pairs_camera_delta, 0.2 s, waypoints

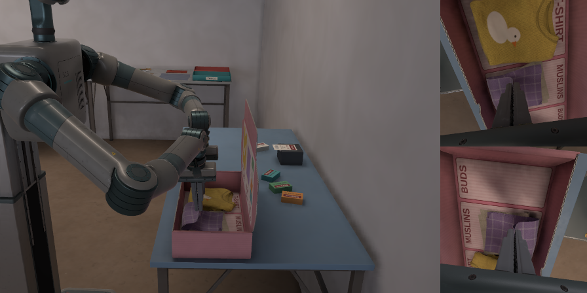R -73 204 1322, 4 86 50, -100 2 3, 2. L -69 163 1436, 2 98 18, 100 -2 -3, 2. Base. Camera 752, 3 -94 -34

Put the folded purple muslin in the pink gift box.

R: position x=+18 y=+16 z=+5 rotation rx=+0.0 ry=-0.4 rz=+2.6 grip=-2 | L: position x=+19 y=+15 z=+7 rotation rx=+0.3 ry=-0.3 rz=+2.2 grip=-2 | base forward=+0 left=+0 turn_left=+0.0
